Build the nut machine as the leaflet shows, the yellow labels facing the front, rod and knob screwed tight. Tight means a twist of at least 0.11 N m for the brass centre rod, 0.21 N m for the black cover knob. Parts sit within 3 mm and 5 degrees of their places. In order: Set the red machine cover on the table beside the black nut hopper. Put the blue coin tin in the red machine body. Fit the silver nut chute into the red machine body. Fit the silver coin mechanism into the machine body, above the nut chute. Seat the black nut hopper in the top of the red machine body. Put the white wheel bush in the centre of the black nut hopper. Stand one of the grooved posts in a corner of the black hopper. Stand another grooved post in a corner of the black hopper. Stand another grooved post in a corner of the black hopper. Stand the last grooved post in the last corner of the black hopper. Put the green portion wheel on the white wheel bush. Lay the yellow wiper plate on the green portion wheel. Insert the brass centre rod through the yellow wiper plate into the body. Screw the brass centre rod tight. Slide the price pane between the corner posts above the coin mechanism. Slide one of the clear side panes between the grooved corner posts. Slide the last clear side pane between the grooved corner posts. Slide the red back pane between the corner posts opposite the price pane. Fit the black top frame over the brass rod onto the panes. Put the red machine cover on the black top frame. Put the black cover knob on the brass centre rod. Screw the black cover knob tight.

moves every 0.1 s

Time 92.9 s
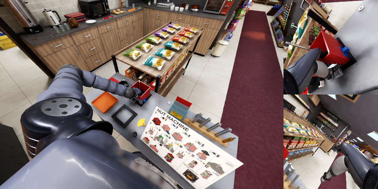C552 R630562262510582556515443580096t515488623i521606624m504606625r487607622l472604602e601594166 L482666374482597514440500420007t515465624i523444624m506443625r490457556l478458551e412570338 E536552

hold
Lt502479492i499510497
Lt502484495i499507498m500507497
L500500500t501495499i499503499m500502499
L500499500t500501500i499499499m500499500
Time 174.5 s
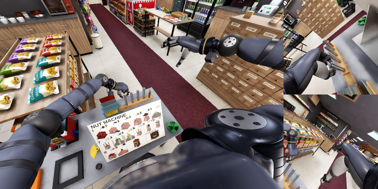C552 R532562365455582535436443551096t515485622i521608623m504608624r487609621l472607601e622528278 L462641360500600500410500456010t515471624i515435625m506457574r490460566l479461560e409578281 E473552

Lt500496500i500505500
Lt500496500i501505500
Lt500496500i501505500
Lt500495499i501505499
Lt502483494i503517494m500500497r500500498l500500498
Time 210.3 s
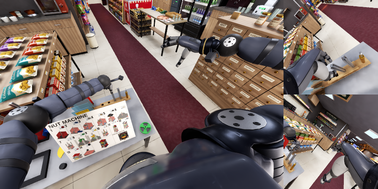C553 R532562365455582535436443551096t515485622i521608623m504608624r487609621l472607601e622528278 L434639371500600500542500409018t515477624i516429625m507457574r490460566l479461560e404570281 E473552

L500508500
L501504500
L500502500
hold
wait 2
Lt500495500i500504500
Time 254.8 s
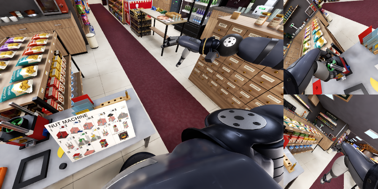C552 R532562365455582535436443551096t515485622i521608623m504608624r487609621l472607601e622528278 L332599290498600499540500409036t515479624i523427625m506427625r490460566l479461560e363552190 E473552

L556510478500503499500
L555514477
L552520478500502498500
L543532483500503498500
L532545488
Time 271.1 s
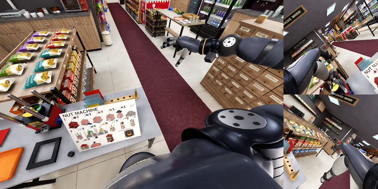C553 R531562366455582535436443551096t515487623i523606624m506607625r490540566l479539560e622528278 L366563281498582557503557418034t515478624i524429625m507429625r490460566l478461559e381543156 E473552

B500500570
L500500499 B500500571
B500500568
R500500499 L500500500 B500500561
B500500552
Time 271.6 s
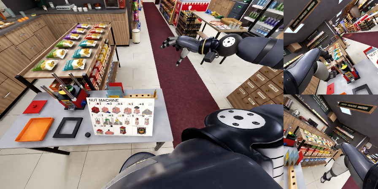C552 R531562366455582535436443551096t515487623i523606624m506607625r490540566l479539560e622528279 L366563281498582557503557418034t515478624i524429625m507429625r490460566l478461559e381543156 E473552

R501500500 B500500540
B500500526
R502500500 L501499501 B500500511
R502500500 L502499502
hold
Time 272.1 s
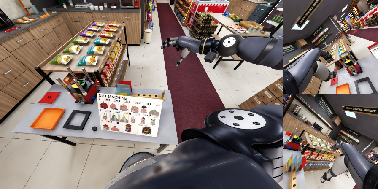C552 R532562365455582535436443551096t515487623i523606624m506607625r490540566l479539560e622528278 L366562281498582557503557418034t515478624i524429625m507429625r490460566l478461559e381543157 E473552

hold
R500500500
hold
hold
R502511503499498499500t500503501i500494501m500496500
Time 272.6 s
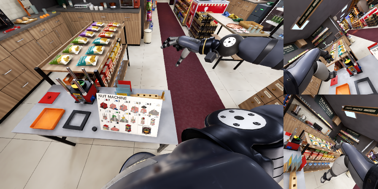C552 R532562365455582535436443551096t515487623i523606624m506607625r490540566l479539560e622528278 L367563282498582557503557418034t515478624i524429625m507429625r490460566l478461559e381543157 E473552

R505523507498495498500t500512501i500485501m500488500
R507535512497489495500i500486501m500488500
R508544515495482492500t500513500i500489500m500488500
R508551517494477489500t500511500i500489500m500488500
R508554518495474486500t500513500i500489500m500488500
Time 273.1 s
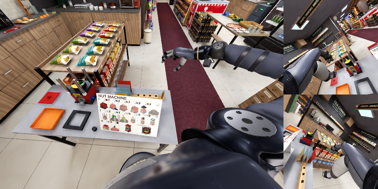C552 R535583371458589517418455536069t515504624i523587626m506589625r490540566l479539560e620542292 L366562282498582557503557418034t515478624i524429625m507429625r490460566l478461559e381543157 E473552

R508553517496472485500t500513500i500489500m500488500
R507552515497471484500t500511500i500488500m500488500
R507552515499472484500t500510500i500495500m500489500
R508553515501472484500t500502500i500495500m500495500
R508556514502473485500t500502500m500497500
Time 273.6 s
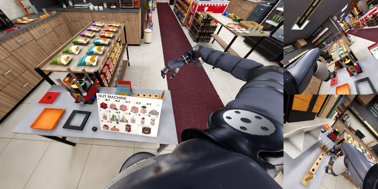C553 R540612379482598498403482487037t515520624i523573626m506572626r490540566l479539560e604557317 L366562282498582557503557418034t515478624i524429625m507429625r490460566l478461559e381543157 E473552

R506557512503475486500t500499500i500499500
R504553508504480488500t501507499i500496499m500495499r500500499l500500499
R502546504504486492500t500503500i501500500m500499500r501500500l501500500
R501535501503493496500t500506499i500497499m500498499l500500499
R501524500501498498500t500499500i500502500m500502500r500500501l500500501
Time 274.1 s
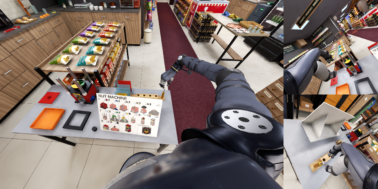C553 R543639383499600500410499455030t515524624i524569625m506569625r490540566l479539559e589569327 L367563282498582557503557418034t515478624i524429625m507429625r490460566l478461559e381543157 E473552

R501513500e496502502
hold
hold
hold
R500508499l500500499
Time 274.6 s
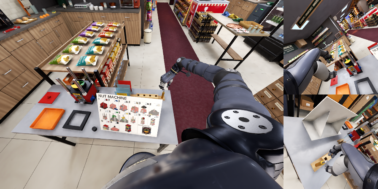C552 R543642383500600500410500455033t515523624i524571625m506571625r490540566l479539560e588569328 L367562282498582557503557418034t515478624i524429625m507429625r490460566l478461559e381543157 E473552

R500518499
R499521499500499500500
R499519499
R499517499
R500515500
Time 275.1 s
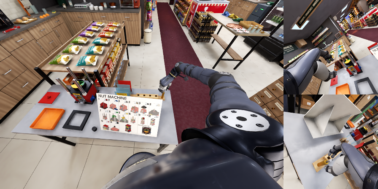C553 R543652383500600500411500455033t515523624i524571625m506571625r490540566l478539559e585574329 L367562282498582557503557418034t515478624i524429625m507429625r490460566l478461559e381543157 E473552

R500514500
R500513500
R500510500
R500506500
hold
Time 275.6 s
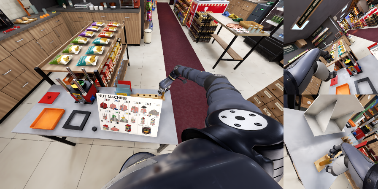C553 R543658383500600500411500455033t515523624i524571625m506571625r490540566l478539559e581578329 L367562282498582557503557418034t515478624i524429625m507429625r490460566l478461559e381543157 E473552

hold
hold
Rt500507500i500493500m500492500
Rt500511500i500489500m500489500
Rt500511500i500489500m500488500
Rt500508500i500495500m500495500
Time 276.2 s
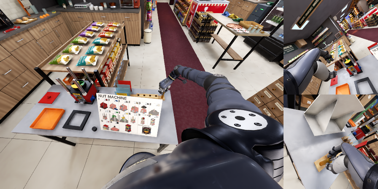C552 R543658383500600500411500455015t515531624i524561625m506561625r490540566l478539559e581578329 L366562282498582557503557418034t515478624i524429625m507429625r490460566l478461559e381543157 E473552

Rt500499500i500499500m500499500
Rt501510496i499496498m500495497r500500498l501500499
Rt502522491i498490496m499489494r500500497l501500497
Rt503530486i498486494m499485492r500500497
Rt503528488r500500497l501500497
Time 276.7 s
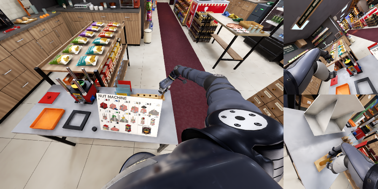C553 R543659383500600500411500455011t516534623i524559625m505560625r490540563l479539557e581578329 L366562282498582557503557418034t515478624i524429625m507429625r490460566l478461559e381543157 E473552

Rt502521492i498489496m500489495r500500497
Rt501518494i498490497r500500497l501501498
Rr500500497l500500498
Rt501519493l500500498
Rm500490496r500501497l500500498
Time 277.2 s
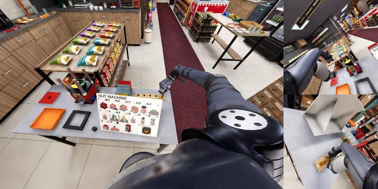C552 R543658383500600500411500455011t515533624i524559625m506559625r490540559l479540553e581578329 L366562282498582557503557418034t515478624i524429625m507429625r490460566l478461559e381543157 E473552

L501500500
L502499501500501501500
Rr500501499l500501499 L502499503499501501500
L504498505499502501500e496495506
L505498506498503502500e495493507
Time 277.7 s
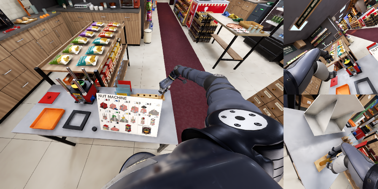C552 R543658383500600500411500455011t515533624i524559625m506560625r490541557l479541552e581578329 L368562283498583556500556417034t515478624i524429625m507429625r490460566l478461559e380542158 E473552

Rr499501499l500501499 L506499506498503502500e495495507
L508498507498503502500e495494506
L510498509498504503500e493494510
L511498510499505503500e493494511
L511499511499505503500e493495510
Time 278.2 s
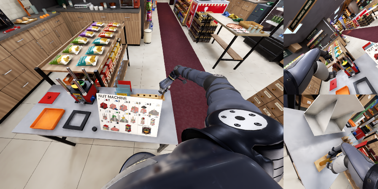C552 R543659383500600500411500455011t515533624i524559625m506560625r490542556l478542551e581578329 L373561288498585553491553415034t515478624i524429625m507429625r490460566l478461559e377539163 E473552

L513499511498505502500e491499514
L514498512498506502500e491498513
L515499512499506502500e491500515
L516500512500506501500e491504515
L516499512500506500500e491505515
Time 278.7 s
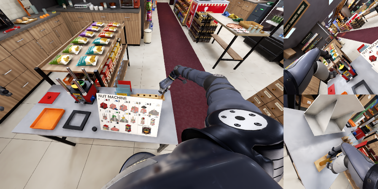C553 R543659383500600500411500455011t515533624i524559625m506560625r490542556l478542551e581578329 L381561294501586551479550416034t515478624i524429625m507429625r490460566l478461559e372540170 E473552

R500500499 L515500511500506500500e492506514
L514500510501505500500e493509513
L514499509501504499500e494511512
L512499508501504498500e495513511
L509500506502503498500e496513509
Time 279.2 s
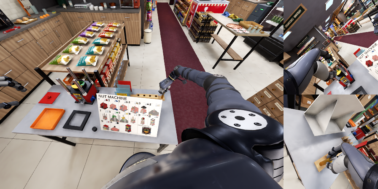C552 R543659382500600500411500455011t515533624i524559625m506560625r490542556l478542551e581578329 L388561300507585552473552419034t515478624i524429625m507429625r490460566l478461559e367545177 E473552

L507499504502502497500e497514506
Rt502521492i497490496m499488494r500501500 L504499502502501497500e499504502
Rt502519493m499489495e500500499 L501499501502500497500e500519502
L498500499502499497500e500528501
Re500497501 L492501495502497496500e503531497
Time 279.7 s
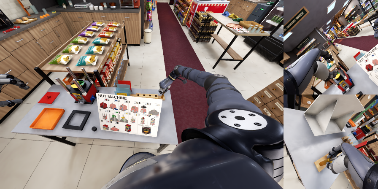C553 R542658382500600500411500455011t515533624i523559625m505559625r490543556l478542551e582577329 L390560301511583555475556421034t515478624i524429625m507429625r490460566l478461559e366551179 E473552

Rt502521492m500489495 L487500493503496496500e506525493
Rt502520493i499491497m500490495 L486500492502495497500e506517491
L487501491501495498500e506514491
L487501490501495498500e507513490
L485501489501494498500e508509489
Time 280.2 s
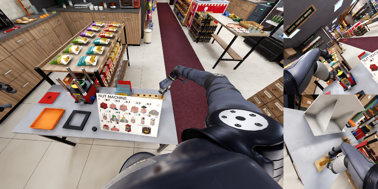C552 R543659382500600500411500455011t515533624i524559625m505559625r490543556l478542551e581577329 L382561296511580558486559421034t515478624i524429625m507429625r490460566l478461559e370562175 E473552

L483503488500494499500e508507488
L483502487500494499500e509508487
L483502486499494500500e509507487
L484502486499494500500e508503489
L486502487499494500500e508502488
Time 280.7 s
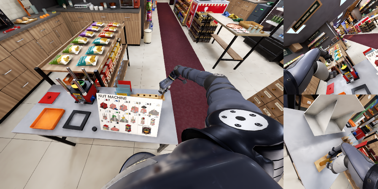C552 R543659382500600500411500455011t515533624i524559625m505559625r490543556l478542551e582577329 L374562289505581559495559420034t515478624i524429625m507429625r490460566l478461559e375566168 E473552

L487501488499495500500e507501490
L489501489499495501500e506499492
L490501490499496501500e506501491
L492500492499497501500e504500495
L493500494499497500500e503499496
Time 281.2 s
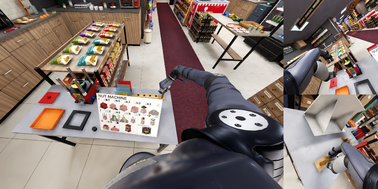C552 R543659383500600500411500455011t515533624i524559625m505559625r490543556l478542551e582577329 L367563283499582558501558418034t515478624i524429625m507429625r490460566l478461559e378567163 E473552

L495501495499498500500e503499495
hold
L499500499
hold
hold
R500488500
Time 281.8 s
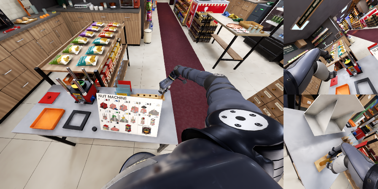C552 R543659382500600500411500455011t515533624i524559625m505559625r490543556l478542551e581577329 L366563282499582557502557418034t515478624i524429625m507429625r490460566l478461559e379566162 E473552

R500476500
R500463500t501522491i498489495m500488494
R500454500t501521492i498489496m500489495
R500449500t501524491i498488496m500487494
R500448500t502527489i497487495m500486493 L500500499
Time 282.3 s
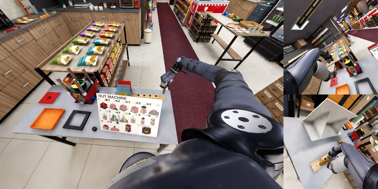C552 R543639383500600500411500455011t515533624i524559625m506559625r490543556l478542551e590568327 L366563282499582557502557418034t515478624i524429625m507429625r490460566l478461559e379566162 E473552

R499448500t502528487i497486494m499485492e512478496
R500448500t503528488m499485492
R500448499
R500449499
R500449500
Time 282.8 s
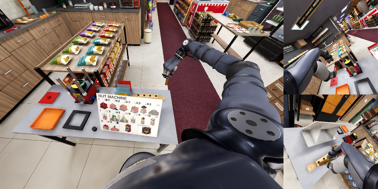C553 R543610382500600500411500455011t515533624i524558625m507559625r490543556l478542551e595558326 L366563282499582557502557418034t515478624i524429625m507429625r490460566l478461559e379566162 E473552

R499448500
R499448500e499483502
R500449500
R500451500
R499456500t503527488i497488495
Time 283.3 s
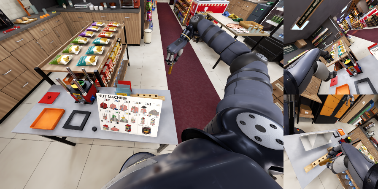C552 R543582383500600500411500455011t515533624i524558625m507559625r490543556l478542551e594550328 L366563282499582557502557418034t515478624i524429625m507429625r490460566l478461559e379567162 E473552

R500465500
R500475500
R500486500
Rt504528488i498486495
hold
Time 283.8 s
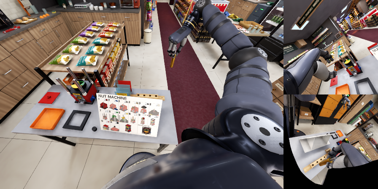C553 R543571383500600500411500455011t515533623i524559625m507560625r490543556l478542551e591547329 L366563282499582557502557418034t515478624i524429625m507429625r490460566l478461559e379567162 E473552

hold
hold
Rt504527488i497487494
R499500499t504526489
Ri497488495m499486493
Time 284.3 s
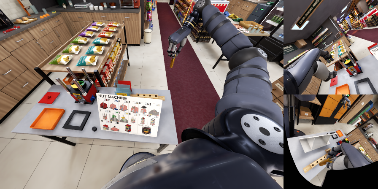C553 R542571383500600500411500455011t515533623i525558625m507559625r490543556l478542551e591547329 L366563282499582557502557418034t515478624i524429625m507429625r490460566l478461559e379567162 E473552

hold
Rt503527489m498485492
hold
B500500501
B500500506
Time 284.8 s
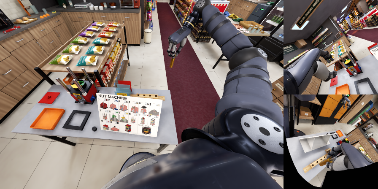C553 R543571383500600500411500455010t516534623i524558625m505559625r490543556l478542551e591547329 L366563282499582557502557418034t515478624i524429625m507429625r490460566l478461559e379567162 E473552

Rt503527488i497487494 B500500516
B500500529
R498499499 L499500498500499500500 B500500540
L498500498 B500500550
R498498499 B500500558
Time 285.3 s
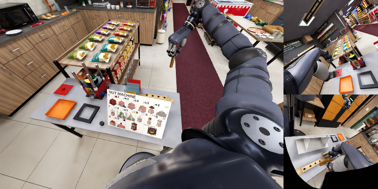C553 R542571382500600500411500455010t516534623i524559624m505559625r490543556l478542551e594547327 L366563282498582557503557418034t515478624i524429625m507429625r490460566l478461559e378567164 E473552

L499500499 B500500565
R499499500 B500500570
B500500574
L500500498 B500500577
B500500577
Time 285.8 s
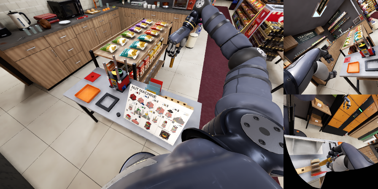C553 R542571383500600500411500455010t516534623i524559624m505559625r490543556l478542551e594547327 L366563281498582557503557418034t515478624i524429625m507429625r490460566l478461559e378567165 E473552

B500500575
B500500572
B500500567
B500500560
B500500551
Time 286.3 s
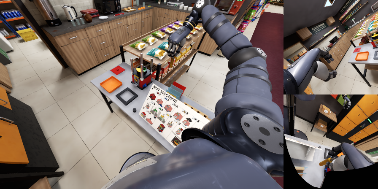C553 R542571383500600500411500455010t516534623i524559624m505559625r490543556l478542551e593547328 L366563281498582557503557418034t515478624i524429625m507429625r490460566l478461559e378567164 E473552

R501499499 L501500501 B500500542
B500500531
R502499500 B500500520
Rt502527488i497486494m500484491 B500500509
R502499499 L501499501 B505500502
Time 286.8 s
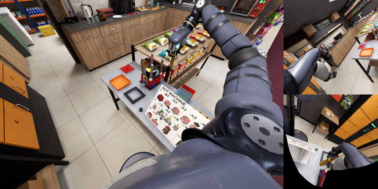C552 R542571383500600500411500455009t516534623i524558624m504559624r490543556l478542551e591547329 L366563282498582557503557418034t515478624i524429625m507429625r490460566l478461559e379567162 E473552

B515500499
B527500499
R497502505 B537500499
B546500499
L498502503 B554500499
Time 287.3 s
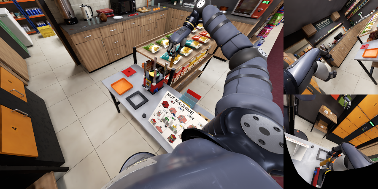C552 R543571383500600500411500455009t515534623i524558624m503559624r490543556l478542551e593548327 L366563282498582557503557418034t515478624i524429625m507429625r490460566l478461559e380567159 E473552

B560500500
B563500500
B565500499
Rt501526489m502484492 B564500499
B562500499
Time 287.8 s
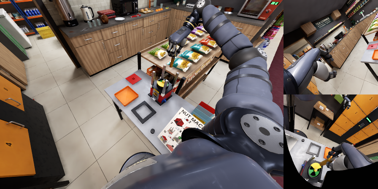C553 R543572382500600500411500455009t515534623i524558624m504559624r490543556l478542551e593547326 L366563282498582557503557418034t515478624i524429625m507429625r490460566l478461559e381566158 E473552

B557500500
B550500500
B541500500
B532500500
B521500500
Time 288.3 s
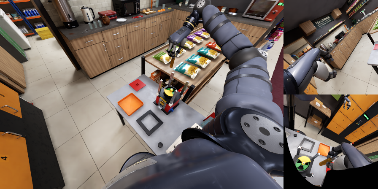C553 R543572382500600500411500455009t515534623i525558624m504559625r490543556l478542551e592547327 L366563282498582557503557418034t515478624i524429625m507429625r490460566l478461559e380566160 E473552

B510500499
B502500492
B499500476
R503498497 L502499498 B499500458
L502499502500501500500 B500500446
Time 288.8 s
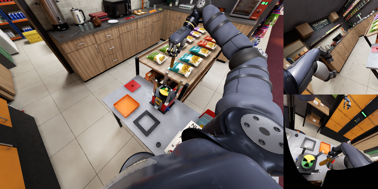C552 R543571382500600500411501455009t515534623i525558624m504559625r490543556l478542551e589548332 L367563282498582557503557418034t515478624i524429625m507429625r490460566l478461559e381567160 E473552

B500500443
L500500502 B500500447
B500500459
B500500477
L498500497
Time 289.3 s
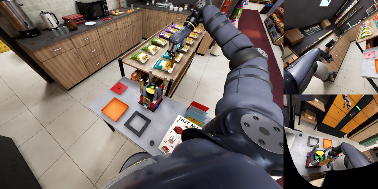C552 R543571382500600500411500455009t515534623i525558624m504559625r490543556l478542551e591548329 L366562282498582557502557418034t515478624i524429625m507429625r490460566l478461559e378566162 E473552

R496499500 L498501498
R497499501500500500500t500526488i496485494
hold
hold
Ri497486495m501483491 L501499499
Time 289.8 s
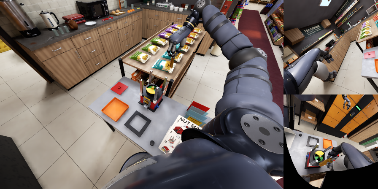C553 R542571383500600500411500455010t513534623i523557624m504559625r490543556l478542551e591548329 L366563282499582557502557418034t515478624i524429625m507429625r490460566l478461559e379567162 E473552

hold
hold
hold
Rt504527489i497488495m499484492
R496500498500499500500
